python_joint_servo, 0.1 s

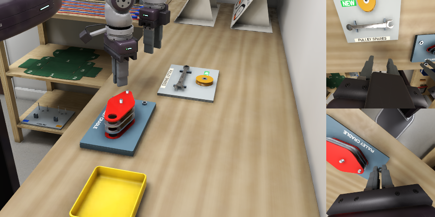R joints -42 38 35 83 0 25 -10, 359 78 84, -1 -1 -100, -78 62 0, 12. L joints 10 25 35 103 0 18 -18, 390 251 124, -1 0 -100, -14 -99 0, 40. Torso joints 858. Base. Camera 725 -704 517, -25 82 -52, 95 32 4
right.servo_j([-0.729, 0.662, 0.609, 1.449, 0.000, 0.432, -0.172])
right.gripper.move(0.012)
left.servo_j([0.182, 0.435, 0.605, 1.796, -0.005, 0.314, -0.321])
left.gripper.move(0.040)
torso.move(0.858)
base.move(0.000, 0.000, 0.000)

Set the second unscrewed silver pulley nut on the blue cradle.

right.servo_j([-0.730, 0.706, 0.621, 1.425, 0.002, 0.393, 0.281])
right.gripper.move(0.000)
left.servo_j([0.183, 0.434, 0.606, 1.797, -0.005, 0.313, -0.322])
